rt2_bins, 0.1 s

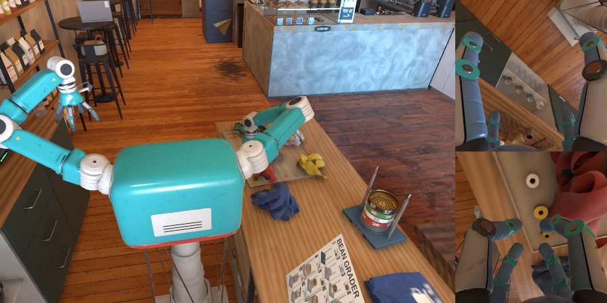R 433 -375 122, 0 -1 -100, -82 -57 1, 33, tips 0 -23 123, 23 0 123, 0 23 123, -23 0 123. L 333 374 462, 0 0 -100, 0 -100 0, 126, tips 0 73 123, 73 0 123, 0 -73 123, -73 0 123. Base. Camera -798 -12 1073, 79 -16 -59, -18 -98 2

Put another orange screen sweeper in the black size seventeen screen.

0 141 142 125 128 128 137 189 128 128 128 128 128 128 128 128 128 128 128 128 128 128 128 128 128 128 0 128 128 128 128 128 128 128 128 128 128 128 128 128 128 128
